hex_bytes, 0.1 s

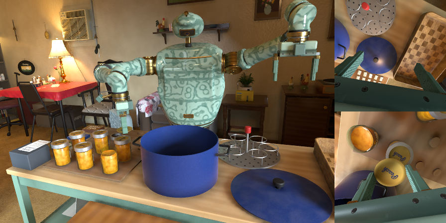R -197 332 922, 1 100 1, -24 -1 97, 64. L 439 139 826, 0 100 0, 97 0 -23, 110. Base. Camera 1282, -1 28 96, 100 5 0

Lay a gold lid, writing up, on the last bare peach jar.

86379183780880171080E800800800800800800000800800800
